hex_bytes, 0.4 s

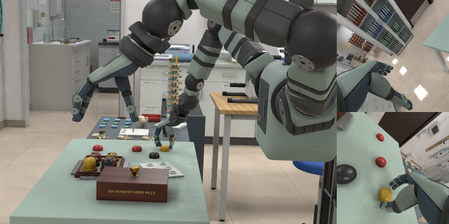R 0 460 1732, 2 100 0, -77 2 64, 45, tips 12 11 105, 20 69 106, 5 68 106, -8 34 55. L -106 173 844, 0 100 0, 100 0 -4, 81, tips 13 10 103, 18 -89 104, 3 -89 105, -11 -90 102. Base. Camera 482, 1 19 98, 100 -3 0

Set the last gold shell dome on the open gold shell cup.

8027FB85E8008008009E08028438018007A18007FF79E8008008008007FF8057FE800800800000800800800800800800800800800800800800800800800
